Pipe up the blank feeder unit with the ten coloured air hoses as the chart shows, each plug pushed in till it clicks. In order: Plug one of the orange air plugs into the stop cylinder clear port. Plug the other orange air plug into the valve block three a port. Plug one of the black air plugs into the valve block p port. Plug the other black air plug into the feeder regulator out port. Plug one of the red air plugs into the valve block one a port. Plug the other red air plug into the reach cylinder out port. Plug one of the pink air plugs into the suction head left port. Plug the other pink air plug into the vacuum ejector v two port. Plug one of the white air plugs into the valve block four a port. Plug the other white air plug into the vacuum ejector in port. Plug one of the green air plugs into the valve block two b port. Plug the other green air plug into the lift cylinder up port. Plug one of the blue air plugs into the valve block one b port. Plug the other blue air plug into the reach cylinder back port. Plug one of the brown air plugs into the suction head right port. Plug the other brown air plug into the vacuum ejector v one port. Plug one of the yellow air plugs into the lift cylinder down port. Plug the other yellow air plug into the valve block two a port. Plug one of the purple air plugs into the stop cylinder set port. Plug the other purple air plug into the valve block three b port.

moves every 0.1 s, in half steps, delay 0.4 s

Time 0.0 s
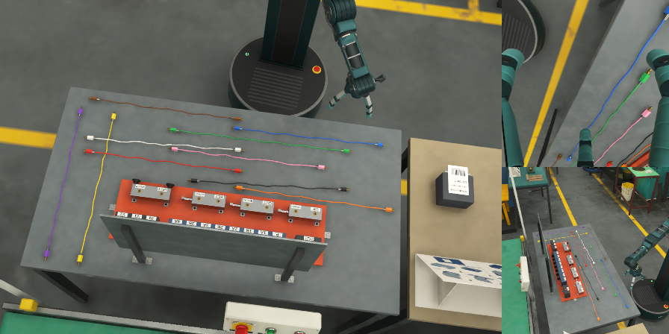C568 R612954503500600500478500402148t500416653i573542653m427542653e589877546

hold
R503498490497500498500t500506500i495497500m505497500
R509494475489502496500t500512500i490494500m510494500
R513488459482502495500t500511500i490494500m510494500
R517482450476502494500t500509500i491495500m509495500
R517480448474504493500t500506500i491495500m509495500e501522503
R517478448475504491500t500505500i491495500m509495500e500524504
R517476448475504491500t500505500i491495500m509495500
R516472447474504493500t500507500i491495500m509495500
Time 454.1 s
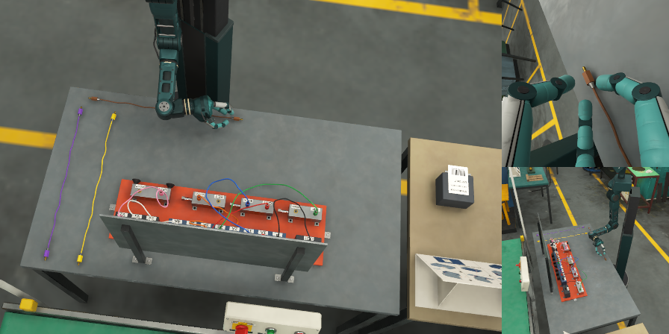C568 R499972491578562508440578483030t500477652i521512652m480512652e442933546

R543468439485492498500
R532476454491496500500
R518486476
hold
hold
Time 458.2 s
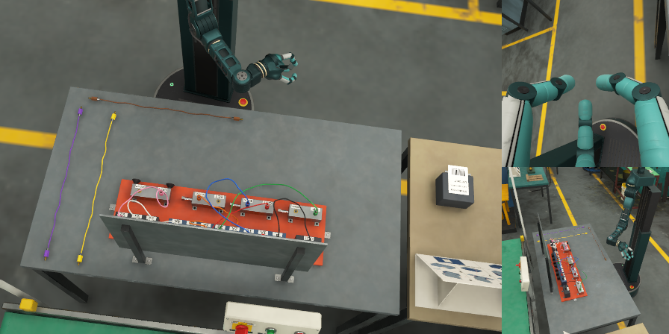C568 R553948528572563530459573445030t500477652i521512652m480512652e472919558

B525499475
B540498458
B551497447
B557497439
B558497439
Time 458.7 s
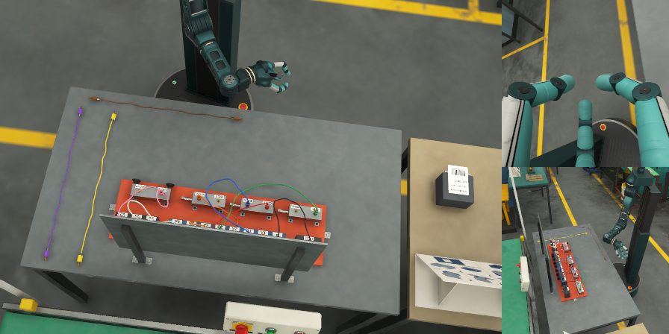C568 R546947517574563522454572449030t500477652i521512652m480512652e466919553

R497498501500502500500 B554497442
R501498507 B545498451
B532499465
R505498507 B517499482
R508498507
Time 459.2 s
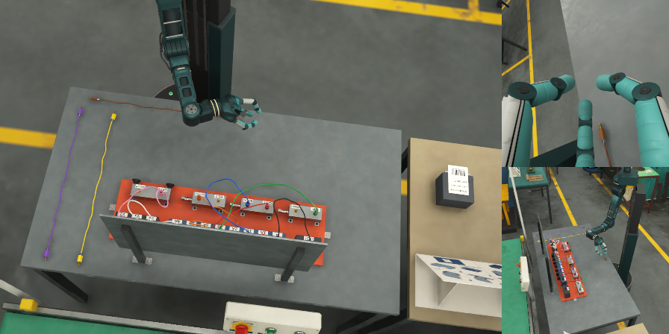C568 R513948473578563506444573461030t500477652i521512652m480512652e445919529

hold
hold
R502500501500498500500
hold
hold
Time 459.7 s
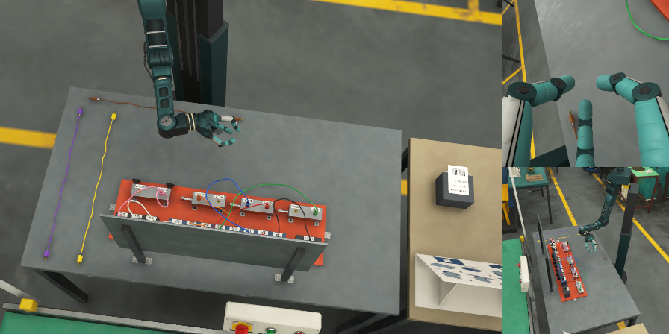C568 R502948464578563501441573465030t500477652i521512652m480512652e437919522

hold
hold
R503500504
R497504510495496502500
R491510516488492500500
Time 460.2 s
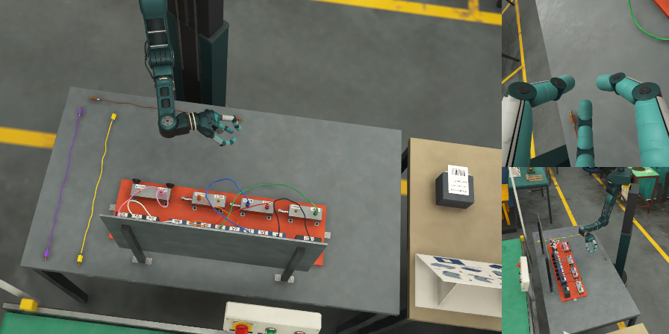C568 R502948463578563501442573464030t500477652i521512652m480512652e438919522

R487516520481486501500
R485518526477482501500
R486518529472480501500
R488520530470478501500
R487518527470478501500
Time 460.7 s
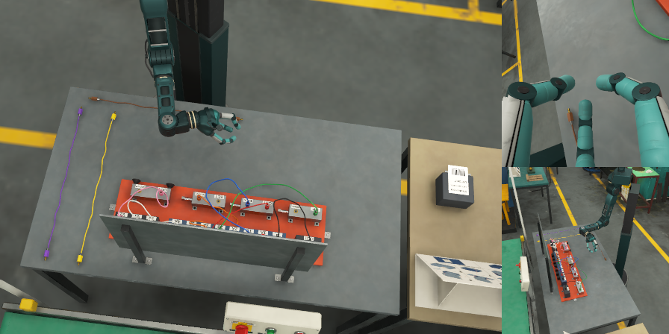C568 R501949466577563500443570458030t500477652i521512652m480512652e437919523

R488518525471478502500
R486518524471480502500
R488516525469482503500
R489514524467486502500
R491514525466490504500
